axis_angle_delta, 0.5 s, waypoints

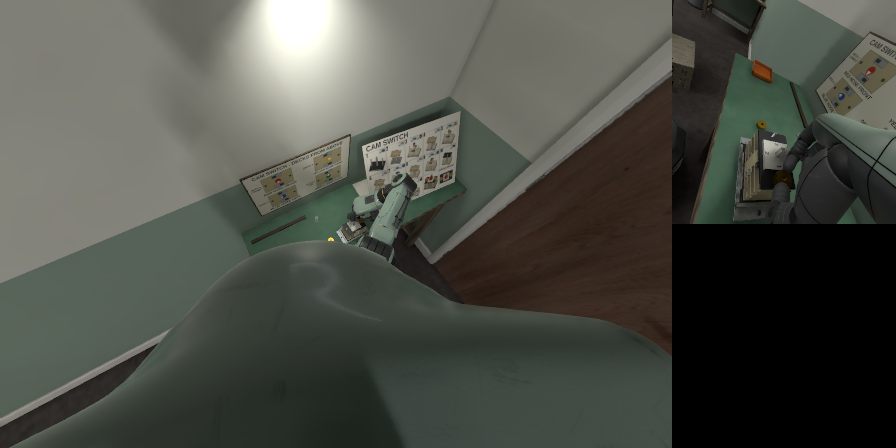R 527 -226 72, 1 3 -100, 22 98 3, 9, tips 24 36 128, 24 75 130, 8 53 81, -14 49 73. Camera 91 -14 965, 44 -10 -89, -22 -98 0

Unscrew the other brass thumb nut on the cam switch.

position: 0.0 -0.2 -0.2; rotation: 0.00 0.01 -1.00 38.0; gripper: 1.4; thumb: -0.1 -0.3 0.0; index: -0.1 0.4 0.0; middle: 0.0 0.0 0.3; ring: 0.0 0.0 0.3
